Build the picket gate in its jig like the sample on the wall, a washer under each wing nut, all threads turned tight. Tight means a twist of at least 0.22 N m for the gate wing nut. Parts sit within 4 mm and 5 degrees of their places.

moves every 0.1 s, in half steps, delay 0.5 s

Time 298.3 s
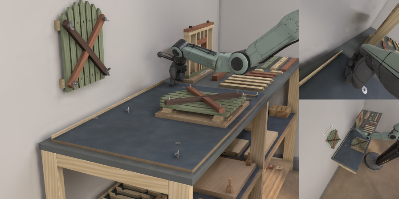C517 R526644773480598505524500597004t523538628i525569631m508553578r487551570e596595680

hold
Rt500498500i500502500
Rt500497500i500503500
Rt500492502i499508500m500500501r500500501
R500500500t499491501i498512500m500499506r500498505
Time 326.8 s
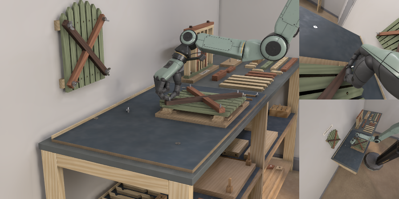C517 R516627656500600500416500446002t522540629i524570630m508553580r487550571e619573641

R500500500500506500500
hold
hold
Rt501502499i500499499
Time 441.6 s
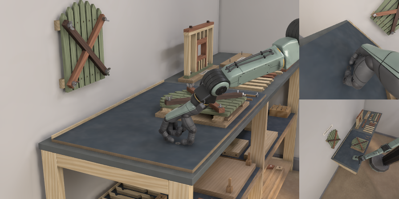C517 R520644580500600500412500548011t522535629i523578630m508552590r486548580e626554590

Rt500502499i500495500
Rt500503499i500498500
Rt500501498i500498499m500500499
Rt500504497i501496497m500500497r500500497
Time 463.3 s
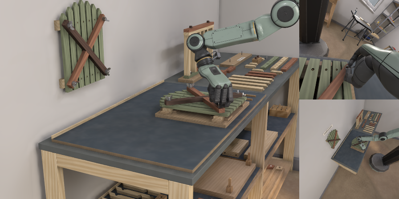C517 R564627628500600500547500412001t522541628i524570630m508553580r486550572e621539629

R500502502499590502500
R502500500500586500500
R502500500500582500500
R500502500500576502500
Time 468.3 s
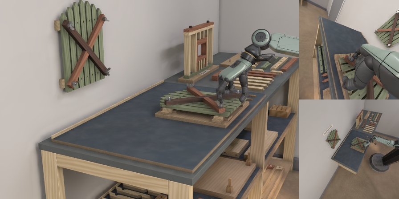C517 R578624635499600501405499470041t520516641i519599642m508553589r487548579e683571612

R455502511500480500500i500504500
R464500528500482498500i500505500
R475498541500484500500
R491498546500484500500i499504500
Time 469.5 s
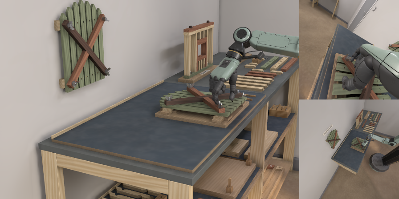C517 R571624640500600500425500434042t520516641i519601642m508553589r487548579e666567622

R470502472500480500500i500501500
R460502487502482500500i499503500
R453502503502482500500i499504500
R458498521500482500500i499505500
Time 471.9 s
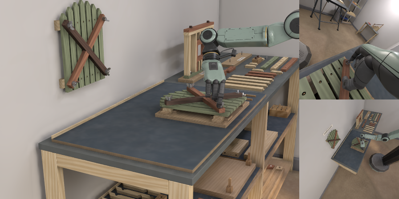C517 R561625636500600499499499400041t520516641i520599642m508553589r487548579e635550633

R509500504i500495499
Ri500497500
hold
Rt500501498i501498498
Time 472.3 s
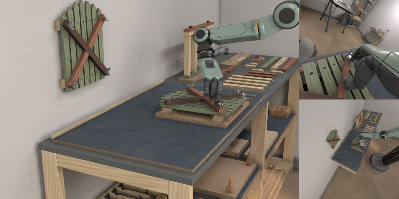C517 R561625644500600500511500401041t520516641i519600642m508553589r487548579e627542639

R498494499t501505492i502496492
R496486499t502508488i502494489
R496482499t502510491i502492492
R498484499t501510495i501491496
R500490492500494500500t500509499i501490500
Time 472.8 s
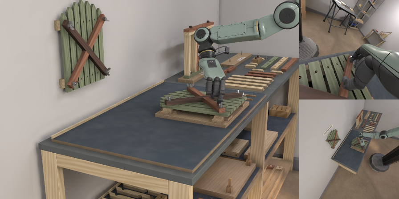C517 R563624645500600500515500401039t520516641i520595641m508553589r487548579e627542639

R502498483500486500500i501490500
R503500479500482498500i500495500
R503500479500482498500t501504500i501495500
R501502479500482500500t500506500
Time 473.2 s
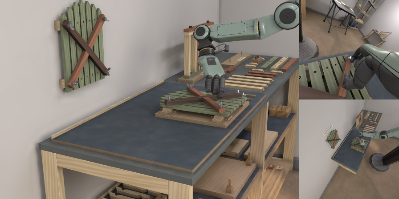C517 R562622645499600500515500401025t522525629i522587631m508553589r487548579e627542639

R503504479500482500500t501500498i501495498
R503502479500482500500t500498500i500499500
R503502481500482500500t500499500
R503502479500482500500t500503501
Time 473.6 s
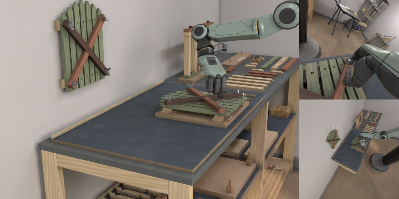C517 R562621641500600499525499403013t522533629i523577631m508553589r487548579e626542637

R503504479500482500500t500505500
R503504479500482500500t500506497i501494497m500500499r500500499
R503504479500482500500t499500500i500500499m500500501r500500501
R503504479500482500500t500500501i500501500
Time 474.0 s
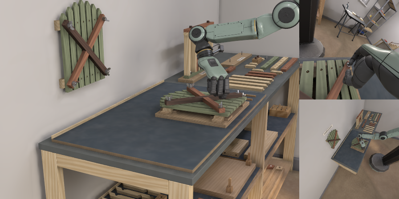C517 R563621637500600500537500407009t523535628i524573630m508553589r487548579e624541634

R503504481500482500500t500499501m500500501r500500501
R501502487500484500500
R501502496500490500500
R500514500500494500500
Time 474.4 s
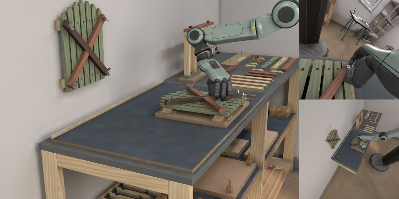C517 R564622632500600500551500414003t522540628i524571629m508553589r487548579e622540631

R500528500500502500500
R498522500500524500500
R499510502500550500500
R500502502500562500500
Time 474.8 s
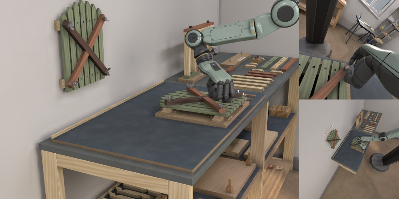C517 R564623628500600500561500421005t522539628i524574630m508553590r487548580e620539628

R503500503500568500500
R501500504500574502500
R500502502500580502500
R500502502500584500500
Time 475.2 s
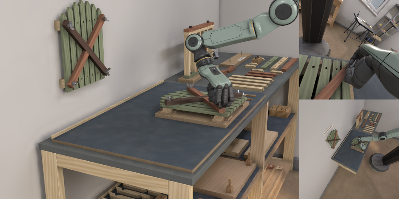C517 R564627628500600500552500415005t522539628i524574630m508553590r487548580e619537629

R500502502498586500500
R502500501499586502500
R502500501500582502500
R502502501502580501500i499500501
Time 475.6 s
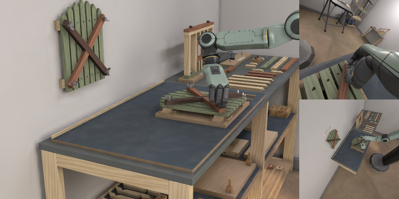C517 R564627629500600500501500400005t522539628i524574630m508553590r486548580e634551630

R502502500502574501500t501501500
R502500500500566502500t501501501
R502500501500564502500
R502502500502560501500i500500499
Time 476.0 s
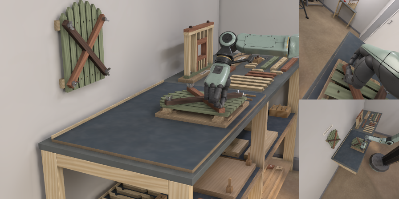C517 R564627630501600499440500420006t522538628i524574630m508553590r486548580e654562624

R502502500502556501500t501501500
R502500500500554500500
R500500500500552500500i500499499
R500500500502550501500
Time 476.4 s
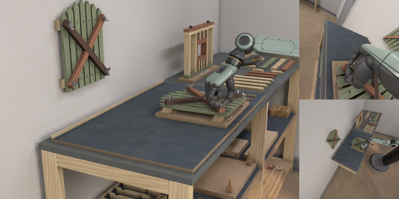C517 R564627630500600499408500462006t522538629i524574631m508553590r486548580e669568617

R502500500502552501500t501501499
R502500500502552500500
R502500500502552500500
R500500498500552500500
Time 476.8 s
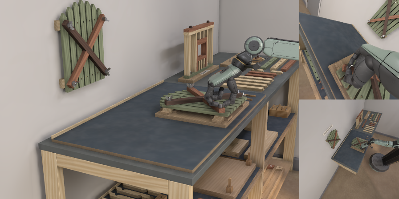C517 R565628630500600499400500504006t522539629i524575631m508553590r487548580e678570612

R500500498500556500500
R501500498500558500500i500498500
R501500498500558498500t501501499
R500500498500564498500
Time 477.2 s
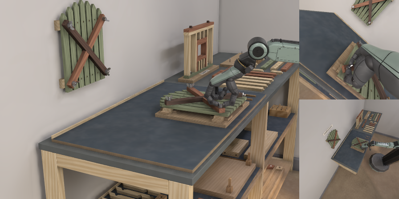C517 R565628630500600500407500537006t522539629i524575630m508553590r487548580e680570610

R500500498500572498500
R501500498500572498500
R501500498501550498500
R500500498501520498500
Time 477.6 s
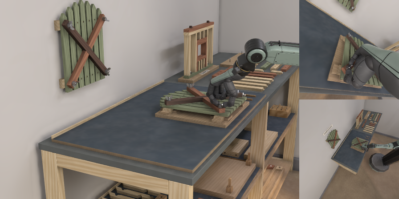C517 R565628630499600500435500576006t522539629i524574630m508553590r487548580e676570609

hold
Ri499500500
R500500500500502500500
R500500500498530500500
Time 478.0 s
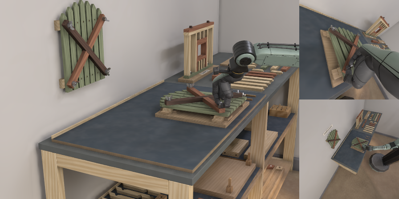C517 R566628629499600500479500598005t522538629i524573631m508553590r487548580e664567606

R500500498498564500500
R500500498500580498500
R500500498500584498500
R500498498500576498500t501502500
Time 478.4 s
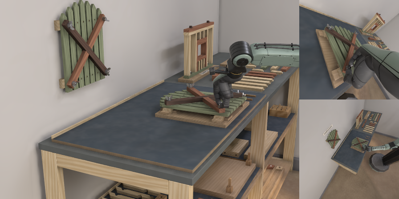C517 R566628629500600501484499599005t522539628i524573631m508553590r486548580e660566606

R500498498500544498500
hold
hold
Ri500499499
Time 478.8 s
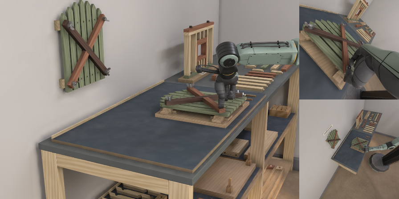C517 R566628629500600500523500597005t522539628i524574631m508553590r487548580e648561605

R502498501500490500500t501501500
R500496502500458500500
R500492502500430500500
R502490501500420500500
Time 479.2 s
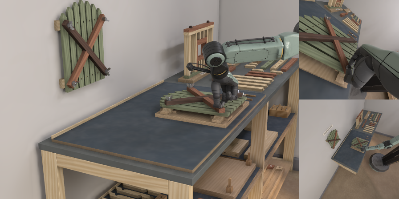C517 R565628628500600500555500584005t522539629i524574631m508553590r486548580e637555605

R502490501500416502500t500499500
R500490502500418502500
R499492504500422502500t499499500
R499492502500424502500i500500501
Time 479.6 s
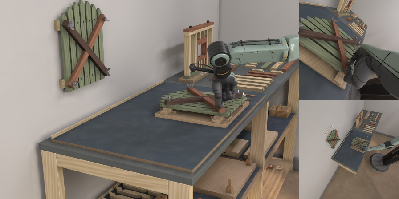C517 R565627629501600500536500593004t523540629i524574630m508553590r486548580e641558605

R500492502500428502500
R499494502499434502500
R499496502499440502500
R498496500500442502500
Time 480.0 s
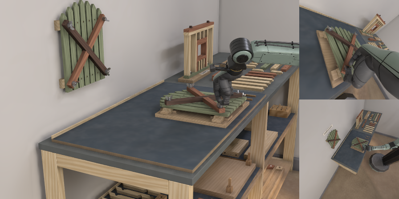C517 R566625629501600500475500597005t523539629i524574630m508553590r486548580e661566606

R498498500500442502500
R496500501498446500500
R498500500498448500500
R498500500498446500500
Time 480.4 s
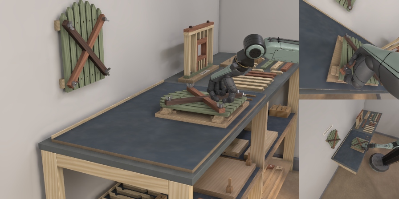C517 R565623630501600500430500571005t522539629i524574631m508553590r486548580e674570608

R499500502500446500500
R499500502500446502500
R498500500498446500500
R498500500500444500500
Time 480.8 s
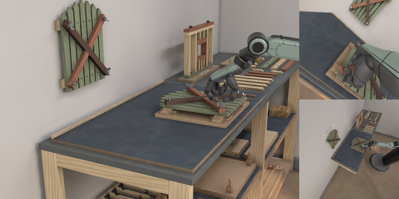C517 R565623630500600500407500536005t522539629i524574631m508553590r486548580e679570610

R498500500500440500500
R498500499500438498500
R498500499500436498500
R498500500500428500500
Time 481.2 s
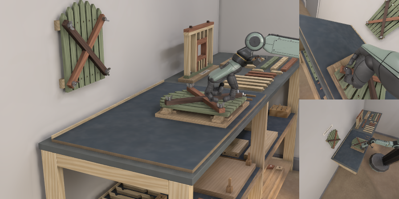C517 R565623630500600500400500495005t522539629i524574631m508553590r486548580e678570612

R500500500500422500500
R498500499500420498500
R498500499500414498500
R500502498500418498500
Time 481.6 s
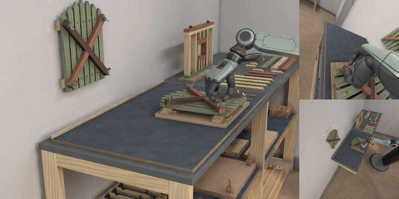C517 R564623630500600501413500451005t522539629i524574631m508553590r486548580e670568616

R500516498500452498500
R501528498500494498500
R504522499501540498500
R503508503501574498500
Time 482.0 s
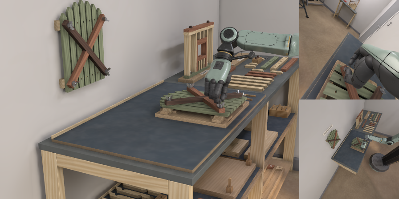C517 R564623629499600500455500411005t522539629i524574631m508553590r486548580e655563624

R503500503500584500500
R502500501500584502500
R502500501500580502500i500500499
R502500500500572502500
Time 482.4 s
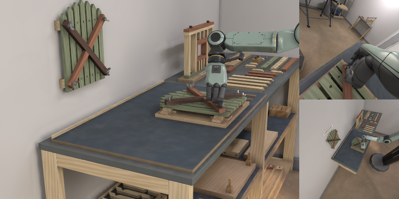C517 R564627629500600500477500403005t522539629i524574631m508553590r486548580e643557628

R502500500500566502500t502500500
R500498502500562502500
R500498500502552501500t503501500
R500498500502530501500
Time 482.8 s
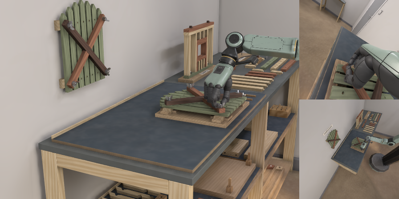C517 R564628630501600500425500434006t521539629i524574631m508553590r486548580e660565622

hold
Rt504501499
Rt504502499
R500498500500508500500
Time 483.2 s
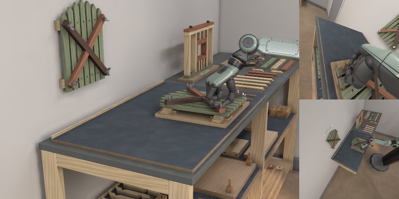C517 R564628630500600499403500476006t521538629i524574631m508553590r486548580e673569615

R502500500500530500500t504502500
R502500500500548500500t505502500
R502498500500552500500i499499500
R502498500500552500500
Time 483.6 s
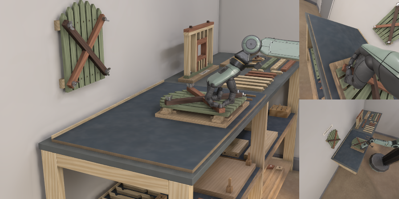C517 R564628630500600500401500483006t521538629i524574631m508553590r487548580e675570613

R502500500500554500500t505503499i499498499
R502500500502556500500
R502500500502556501500
R502498500502552501500t506503499
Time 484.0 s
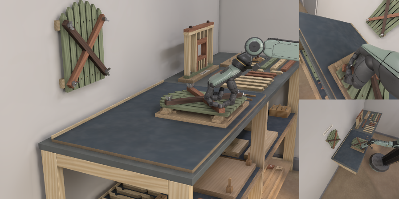C517 R565628630500600500400500508006t521538629i524575631m508553590r486548580e678570612

R502498500500532500500
R500500500500512500500
hold
R500498500t507504499
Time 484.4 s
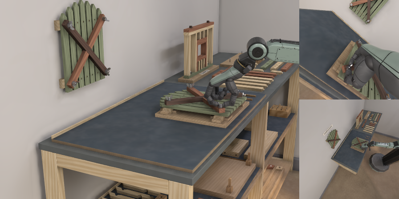C517 R565628630500600500411500546006t521538629i524574631m508553590r487548580e680570610

R500498500500508500500
R502498500500530500500
R501500498500552498500i500498499
R501500498500564498500t508505499
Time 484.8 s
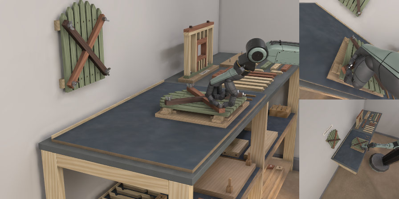C517 R565628630500600500421500561007t521538629i524574631m508553590r486548580e678570609

R501498498502566500500i500497499
R501498498502548500500t504503499i500498499
Rt502504498i500496498m500500498r500500498
Rt503506497i501494497m500499496r500500496
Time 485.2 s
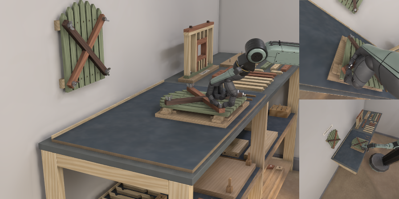C517 R565628630500600500430500572006t521538629i524575631m508553590r487548580e677570609

hold
R502498501500502500500t504506498m500500497r500500497
R502498501500480500500t504504498i500495498m500500499r500500499
R500498502500454500500t503500499i499499499m500500502r500500502
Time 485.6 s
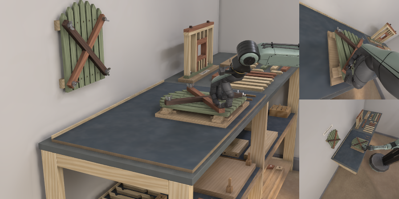C517 R565628629500600500461500592007t520538629i524575631m508553590r486548580e668568607

R500496502500440500500t503497500i499503500m500500504r500500504
R500488502500440500500t501496501i499504500
R498478500500448502500t501496501
R498474500499462502500t500498501
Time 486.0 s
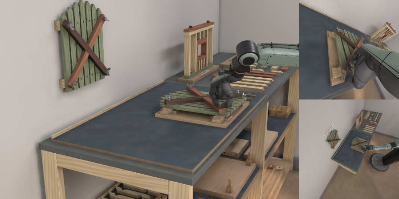C517 R565628629500600500459500591005t519539628i525574631m508552586r487548576e667568607

R500470500498476500500
R500478500500486500500
hold
hold
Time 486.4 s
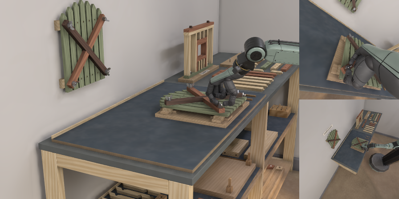C517 R565626630501600501425500566009t522536628i523577630m508552589r487548579e676570609

R504486509t500501500i500499500
R509472520
R520472540
R532482562
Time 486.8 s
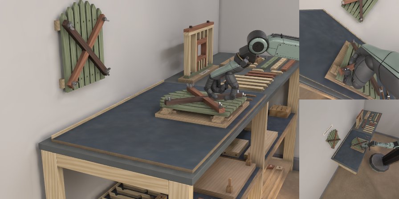C517 R565621630500600500415500552011t522535629i523578630m508552589r486548580e679570609

R542494584
R547502598
R551506605500498500500
R549506607
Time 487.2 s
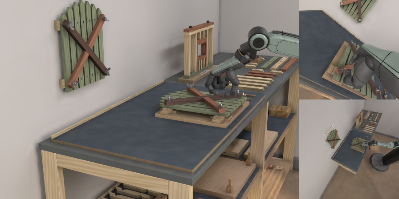C517 R566617633500600500415500552010t522535629i523577630m508552589r487548580e679570610

R552508609502498500500
R551510607502498500500
R551516607
R551524607502498500500
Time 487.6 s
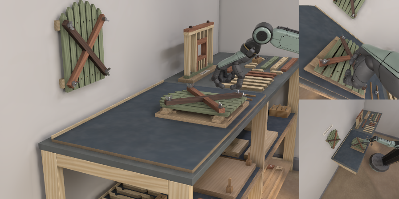C517 R576616652500600500415500552010t522536629i523577630m508552589r487548580e684571611

R550532603
R548536601
R547538598501498498500
R543540590
